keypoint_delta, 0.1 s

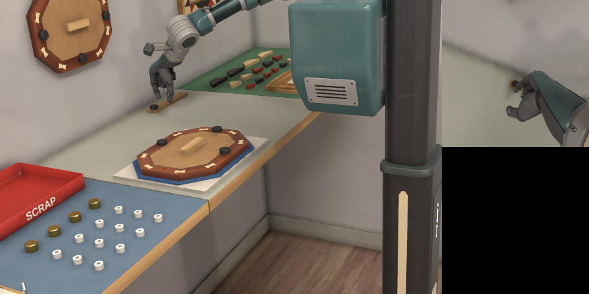R -213 510 1686, -1 100 2, -65 -2 76, 22, tips 15 21 124, 16 73 126, 6 44 74, -10 40 66, -22 39 60. Base. Camera 577, -4 38 93, 100 9 0

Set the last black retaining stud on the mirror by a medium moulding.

R477507548501499497496499504t500500500i500500500m500500500r500500500l500500500 B500500500
